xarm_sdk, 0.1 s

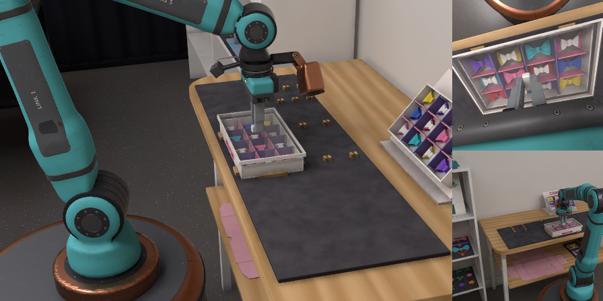R 436 85 72, 0 0 -100, -40 91 0, 13. Camera 676 -1183 658, -22 87 -45, 97 22 -5
arm.set_servo_cartesian([435.7, 85.2, 72.3, 179.9, -0.2, -156.2])
arm.set_gripper_position(102)

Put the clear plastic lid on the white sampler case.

arm.set_servo_cartesian([435.4, 85.1, 70.3, 179.9, -0.2, -156.2])
arm.set_gripper_position(0)
